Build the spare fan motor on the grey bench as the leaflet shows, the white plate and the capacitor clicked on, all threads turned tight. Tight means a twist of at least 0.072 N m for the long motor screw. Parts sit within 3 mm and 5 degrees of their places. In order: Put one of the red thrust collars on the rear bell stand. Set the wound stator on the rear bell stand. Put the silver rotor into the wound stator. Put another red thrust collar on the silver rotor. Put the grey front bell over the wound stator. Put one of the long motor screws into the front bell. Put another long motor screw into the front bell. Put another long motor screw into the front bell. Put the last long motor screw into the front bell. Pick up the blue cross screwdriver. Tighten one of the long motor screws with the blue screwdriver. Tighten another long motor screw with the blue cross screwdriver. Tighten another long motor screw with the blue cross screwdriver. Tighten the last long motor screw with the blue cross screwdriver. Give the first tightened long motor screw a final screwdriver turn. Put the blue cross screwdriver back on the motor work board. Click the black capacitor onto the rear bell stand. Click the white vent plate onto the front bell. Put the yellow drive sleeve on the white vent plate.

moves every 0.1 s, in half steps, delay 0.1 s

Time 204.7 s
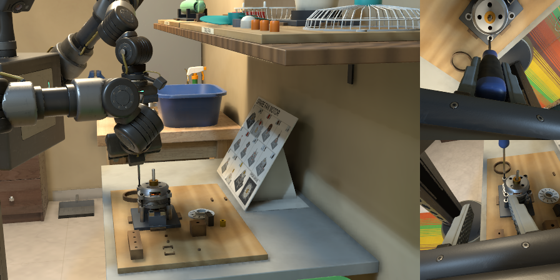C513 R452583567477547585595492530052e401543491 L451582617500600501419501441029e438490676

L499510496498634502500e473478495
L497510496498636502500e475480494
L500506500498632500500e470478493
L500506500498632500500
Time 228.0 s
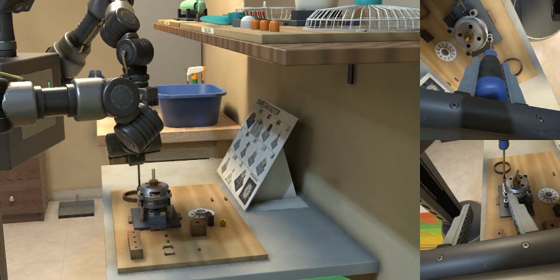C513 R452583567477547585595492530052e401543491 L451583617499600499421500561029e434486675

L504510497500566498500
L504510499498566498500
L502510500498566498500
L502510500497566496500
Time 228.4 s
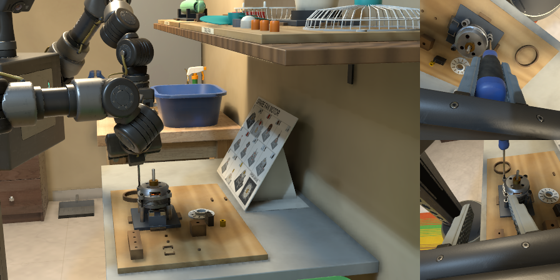C513 R452583567477547585595492530052e401543491 L451583617499600500455500589029e431485674

L502510498499566496500
L504510497500562498500e480488491
L504508497498542498500e483490495
L502508500498520498500e490492500
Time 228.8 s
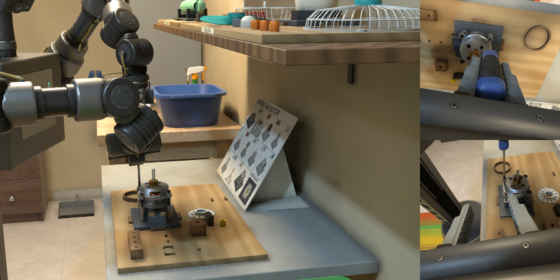C513 R452583567477547585595492530052e401543491 L451583617499600500496500600029e429483672

hold
hold
hold
L502500498498488498500
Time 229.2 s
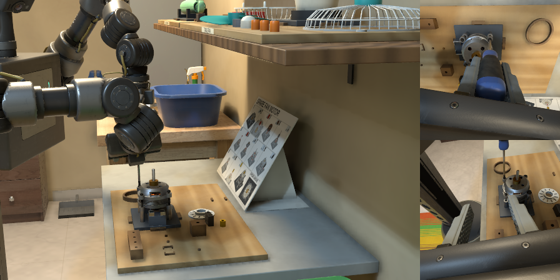C513 R452583567477547585595492530052e401543491 L451583617499600500504500600029e428483672

L502492498498470498500
L502490498498438498500
L502494498498410500500
L498502500500392502500
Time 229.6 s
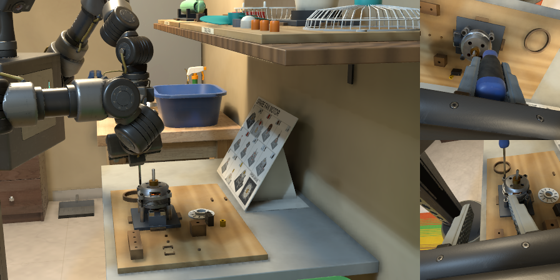C513 R452583567477547585595493530052e401543491 L451582617500600499476501597029e428482673

L500502500500388502500
L500502502500388500500
L500502500500390500500e514508512
L498502500500390502500
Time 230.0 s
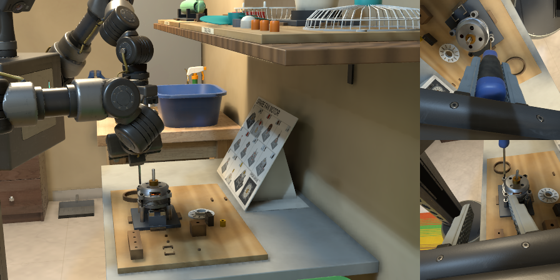C513 R452583567477547585595493530052e401543491 L451581617500600499416501554029e434486676

L498504500500394502500
L500512500500418500500
L500518500500446500500
L500516500500474500500
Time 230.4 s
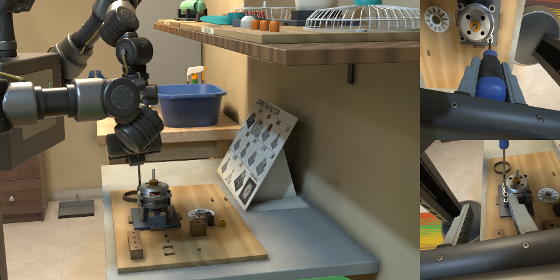C513 R452583567477547585595493530052e401543491 L451582617500600499400500493029e438489677

L500514502500490500500
hold
hold
L500514500
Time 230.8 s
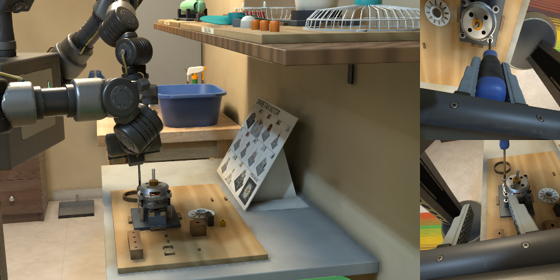C513 R452583567477547585595492530052e401543491 L451582617501600499401500485029e438490677

L500514500500514500500
L500514500500536500500
L500514500500554500500e487488496
L500514500500562500500e485486495
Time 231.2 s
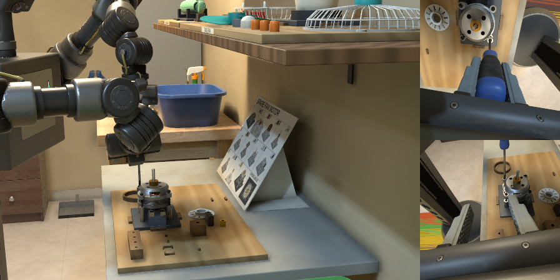C513 R452583567477547585595492530052e401543491 L451582617500600499400500498029e438489677

L500514500500564500500e485488495
L500514502500564500500
L500514502500564500500
L500514502502564500500
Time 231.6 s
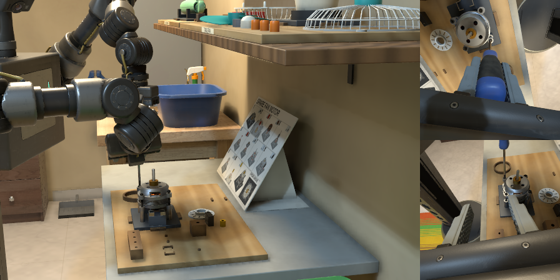C513 R452583567477547585595492530052e401543491 L451582617500600498408501539029e435487676

L500514500502564500500
L500514500502564500500
L500514502500564500500
L502514502500564500500
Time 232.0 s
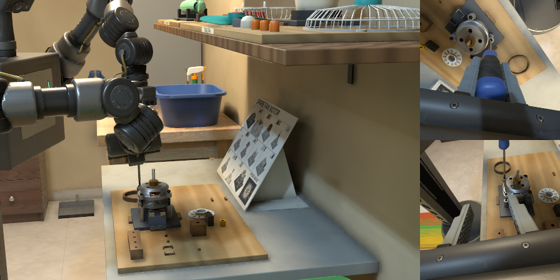C513 R452583567477547585595492530052e401543491 L451582617500600499431501573029e433486675

L502514502500564500500
L502514500502564500500
L500514500502564498500
L500514500502564498500e480488489
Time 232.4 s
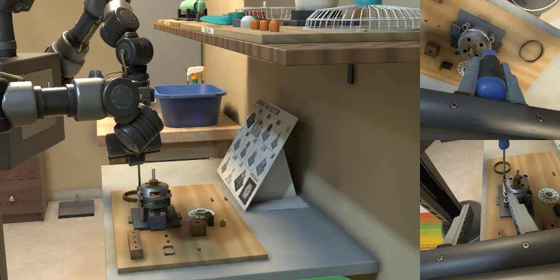C513 R452583567477547585595492530052e401543491 L451582617500600499466501594029e431484674

L500514502500564498500e480490489
L502514502500564500500e482492491
L502514502500564500500
L502514500502564500500
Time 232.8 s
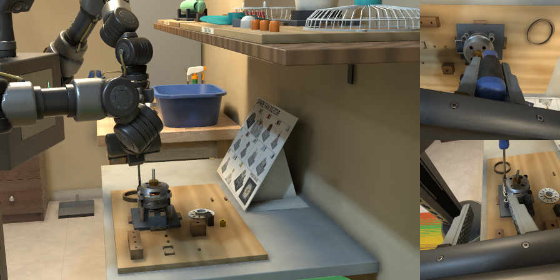C513 R452583567477547585595492530052e401543491 L451582617500600498507502600029e428482673

L500514500502552498500
hold
L500514502500510500500
hold
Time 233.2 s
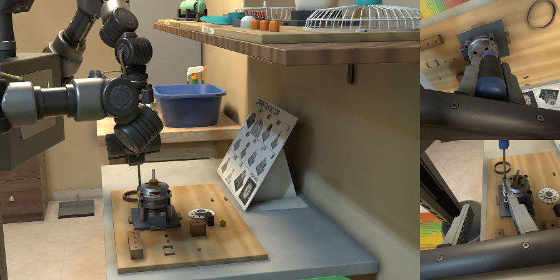C513 R452583567477547585595492530052e401543491 L451582616501600499534501594029e426481671

L502514502
L500512502
L498500502
L499486504500496500500
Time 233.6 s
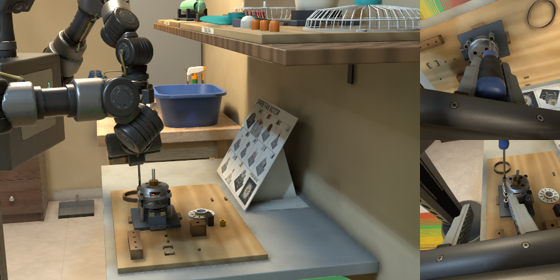C513 R452583567477547585595492530052e401543491 L451582617500600498534501594029e426482672

L499484504500458500500
L498490502500418500500
L498500500500392502500
L500502500500386502500
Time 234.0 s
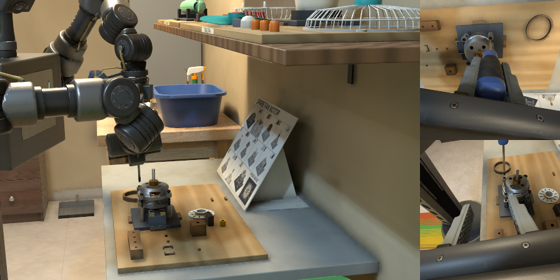C513 R452583567477547585595492530052e401543491 L450580617501600499499501600029e426481674

L502502500500384502500e519508513
L500502500500384500500
L498502500498386500500
L498502500498386500500
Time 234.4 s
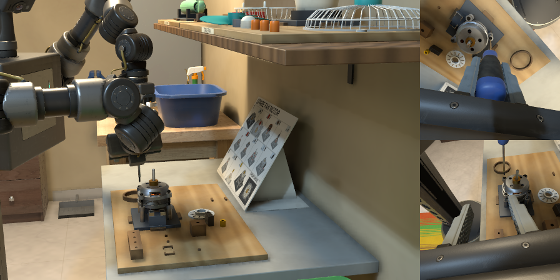C513 R452583567477547585595493530052e401543491 L451580617500600499428501570029e431484676

L500502500500386502500
L500502500500384502500e516510507
L500504500500384502500
L498502502500386500500
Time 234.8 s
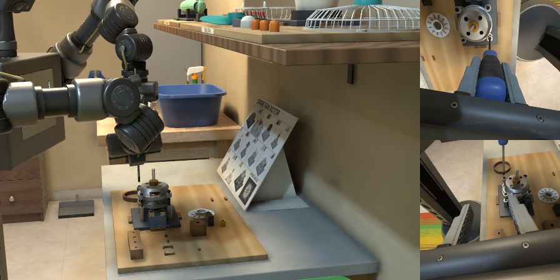C513 R452583567477547585595493530052e401543491 L451580617500600499400500499029e436487677

L498502502500386502500
L500502500500384502500e514512508
L500502500500384502500
L500502500500384500500
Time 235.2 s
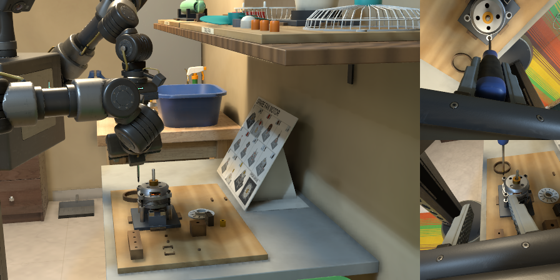C513 R452583567477547585595493530052e401543491 L451580617500600499430499429029e440491679

L498502500500384500500
L500502500500384500500
L500502500500384502500e511512502
L500502500500386502500
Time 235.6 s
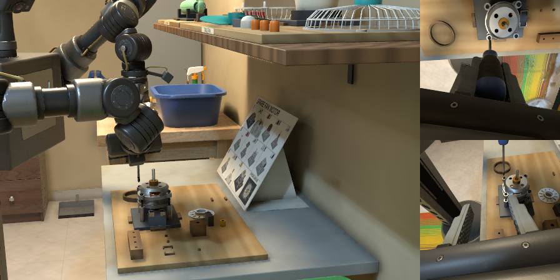C513 R452583567477547585595493530052e401543491 L451580617500600499501499400029e444495679

L498502500500386502500
L498502500500384502500e509508503
L500502502500386502500e498496502
L500502502500392500500
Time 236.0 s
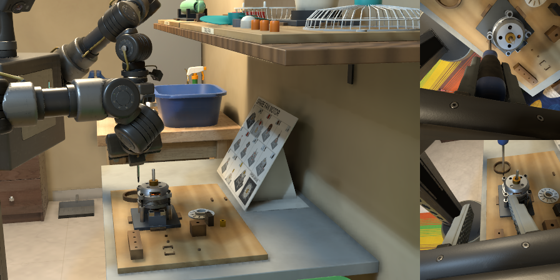C513 R452583567477547585595493530052e401543491 L451580617500600499571499430029e447498679

L500502500500428500500
L498502500500468500500
hold
hold
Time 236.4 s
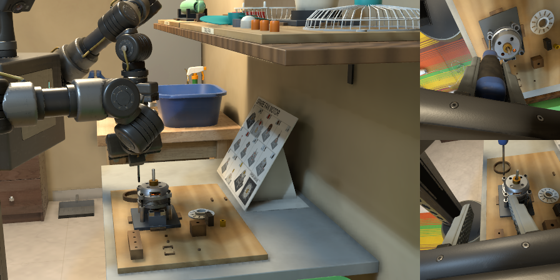C513 R452583567477547585595493530052e401543491 L451580617500600499594499465029e448499679

hold
L500508502
L500514502500496500500e496496499
L500512502500470500500e496496499
L500506500500444500500e489486498
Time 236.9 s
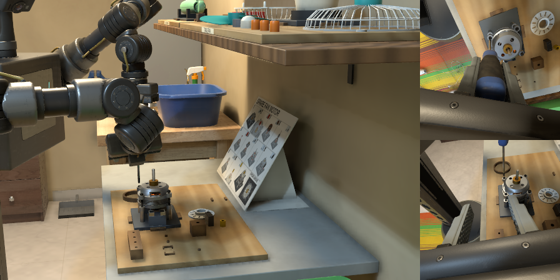C513 R452583567477547585595493530052e401543491 L451581617500600499594500466029e448500679

L500502500500428500500
L500502500500428502500
L500510500500452502500
L500518500500480500500
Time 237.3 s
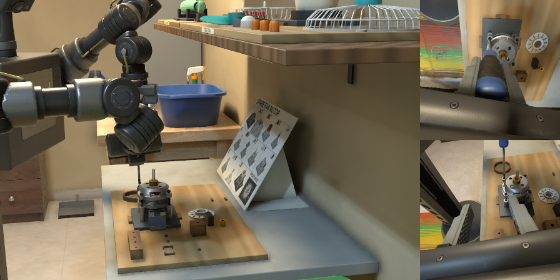C513 R452583567477547585595492530052e401543491 L451582617500600499600500508029e448500679

L498516500e498498500
L498510500e494494501
Le496496501
hold
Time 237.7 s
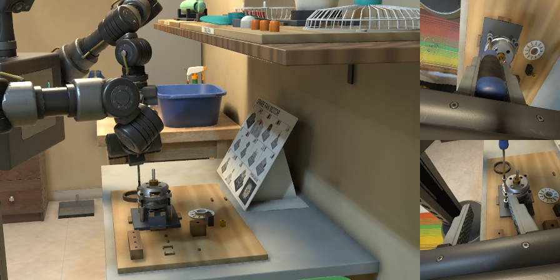C513 R452583567477547585595492530052e401543491 L450583617501600499598499517029e448500679

hold
L500510500500524500500
L500510500500548500500
L500510500500564500500
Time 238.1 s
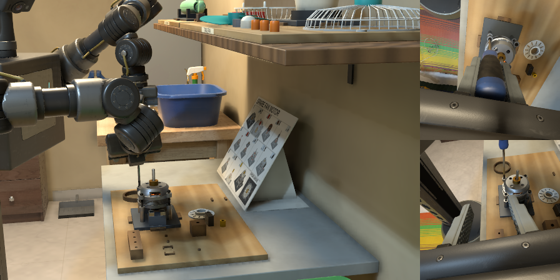C513 R452583567477547585595492530052e401543491 L451583617500600500599500513029e448500679

L500508500500566500500
L500508500500566500500e488484502
L500508500500566500500e486482500
L500508500500566500500e488484500
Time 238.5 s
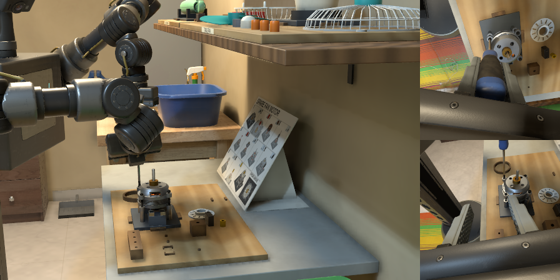C513 R452583567477547585595493530052e401543491 L451583617500600500596499471029e447499678

L500502500500478500500
L500502500500454500500
hold
hold
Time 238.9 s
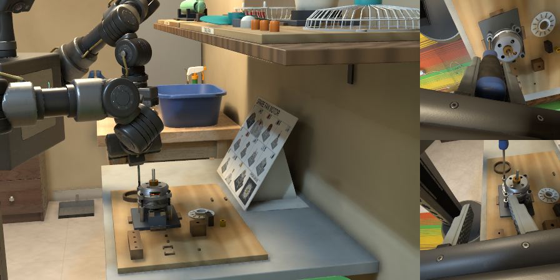C513 R452583567477547585595493530052e401543491 L451583617501600500595499469029e447498678

hold
L500484500
L500468500500494500500
L500470500500468500500
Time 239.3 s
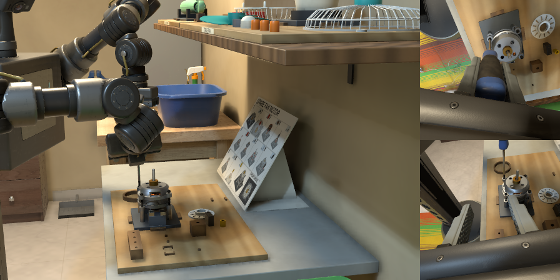C513 R452583567477547585595493530052e401543491 L451582617500600500595499470029e446498679

L498488502500440500500
L498500500500422500500e494492501
L502502502500422500500e490488502
L510502500500444500500
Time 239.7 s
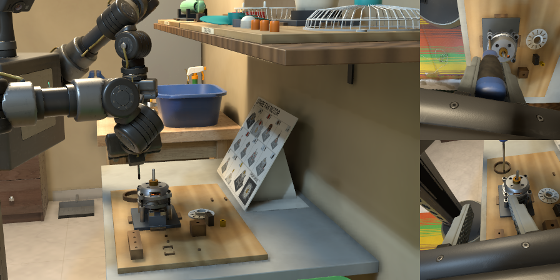C513 R452583567477547585595493530052e401543491 L451578617501600500600499503029e446497679

L525502502498468500500
L547502502500476500500
L567502500500472500500
L571502485500466500500e495506474
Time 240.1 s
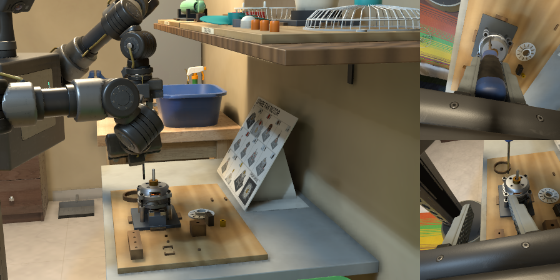C513 R452583567477547585595492530052e401543491 L455578617501600499595500532029e446498679

L563502468500464500500e484502456
L548502449500466500500e472500434
L535500437500468498500
L522500443500474498500
